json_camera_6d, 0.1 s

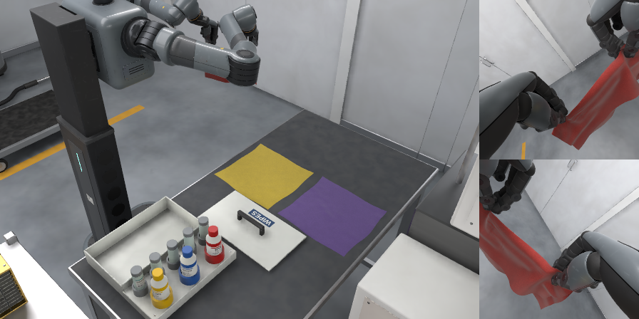R 29 -423 1783, 2 76 64, 20 -64 75, 0, tips 15 40 124, 24 53 125, 6 50 126, -14 43 56. L -120 -468 1827, 0 78 63, -58 51 -63, 0, tips 15 -44 123, 24 -51 124, 6 -51 125, -14 -43 56. Base. Camera 1039, 0 -78 -63
{"right": {"position": [0.029, -0.423, 1.783], "rotation": [-0.980, -0.110, 0.168, 0.199, -0.635, 0.746], "gripper": 0.000, "thumb": [0.015, 0.040, 0.124], "index": [0.024, 0.053, 0.125], "middle": [0.006, 0.050, 0.126], "ring": [-0.014, 0.043, 0.056]}, "left": {"position": [-0.120, -0.468, 1.827], "rotation": [0.811, 0.363, -0.458, -0.585, 0.510, -0.631], "gripper": 0.000, "thumb": [0.015, -0.044, 0.123], "index": [0.024, -0.051, 0.124], "middle": [0.006, -0.051, 0.125], "ring": [-0.014, -0.043, 0.056]}, "base": [0.000, 0.000, 0.000]}

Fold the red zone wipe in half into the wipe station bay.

{"right": {"position": [0.031, -0.423, 1.785], "rotation": [-0.980, -0.111, 0.166, 0.198, -0.633, 0.748], "gripper": 0.000, "thumb": [0.021, 0.075, 0.107], "index": [0.023, 0.035, 0.117], "middle": [0.006, 0.032, 0.115], "ring": [-0.013, 0.043, 0.056]}, "left": {"position": [-0.118, -0.468, 1.829], "rotation": [0.812, 0.363, -0.457, -0.584, 0.508, -0.634], "gripper": 0.000, "thumb": [0.022, -0.074, 0.107], "index": [0.023, -0.038, 0.117], "middle": [0.006, -0.035, 0.116], "ring": [-0.013, -0.043, 0.056]}, "base": [-0.003, 0.000, 0.000]}
